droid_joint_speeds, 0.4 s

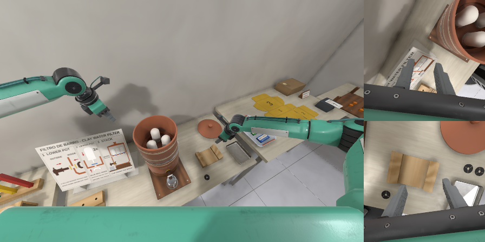R joints 76 50 -108 101 68 -49 9, 581 -250 237, 21 16 -96, 75 -65 5, 64. L joints 104 70 -102 118 90 -76 4, 529 337 497, 20 -12 -97, -69 -72 -5, 36. Torso joints 838. Base. Head 0 48. Camera 133 2 907, 67 0 -75, 0 -100 0

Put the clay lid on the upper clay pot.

[0.00, 0.00, 0.00, 0.00, 0.00, 0.00, 0.01, 0.42, 0.00, 0.01, 0.00, 0.00, 0.00, 0.00, -0.01, 0.67, 0.000, 0.052, -0.199, 0.584, 0.00, 0.00]
